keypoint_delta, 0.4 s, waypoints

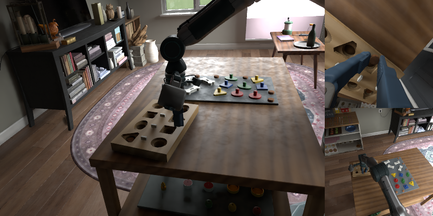R 17 460 745, 1 99 -13, 1 -13 -99, 22. Base. Camera 529, -4 47 88, 100 8 0

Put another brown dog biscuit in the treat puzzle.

R439506440499499492495499501 B500500500
